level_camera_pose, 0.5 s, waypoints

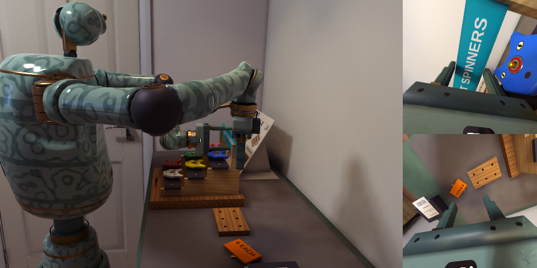R 108 263 775, 0 100 0, 15 0 99, 61. L 106 294 1115, 99 -1 11, 1 100 0, 65. Base. Camera 504, 0 24 97, 100 -2 0
R527566444500600500515500599061 L526574529599499511501600500065 B500500500

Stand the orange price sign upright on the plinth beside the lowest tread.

R528597430500600500462500593106
